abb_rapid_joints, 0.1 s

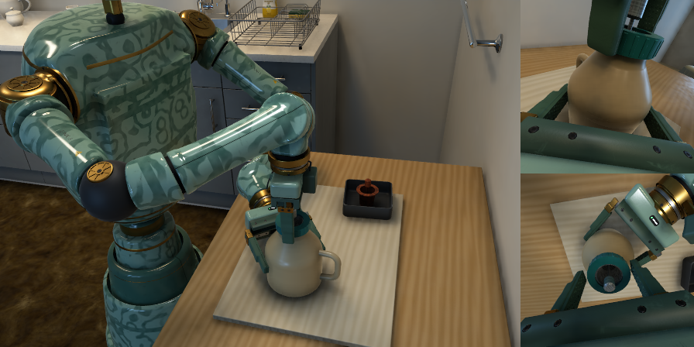R joints 89 21 -72 80 -147 128 171, 551 -107 158, 0 1 -100, -34 94 1, 72. L joints 62 16 -89 95 -6 -52 -84, 547 -102 68, 77 -58 -26, -60 -80 0, 107. Torso joints 311. Base. Camera 889 -693 699, -47 70 -54, 85 53 -6
T_ROB_R: MoveAbsJ [88.6,21.2,-71.9,80.3,-146.9,127.9,170.7], vmax, fine, tool0;
T_ROB_R: g_MoveTo 71.8;
T_ROB_L: MoveAbsJ [61.9,15.6,-89.4,95.3,-6.5,-51.8,-83.8], vmax, fine, tool0;
T_ROB_L: g_MoveTo 107.3;
Set_torso [310.9];
Set_base [0.0,0.0,0.0];

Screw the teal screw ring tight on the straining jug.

T_ROB_R: MoveAbsJ [88.7,20.9,-71.9,80.2,-147.5,128.1,172.1], vmax, fine, tool0;
T_ROB_R: g_MoveTo 89.8;
T_ROB_L: MoveAbsJ [61.3,15.2,-88.9,95.5,-6.1,-53.4,-83.6], vmax, fine, tool0;
T_ROB_L: g_MoveTo 110.0;
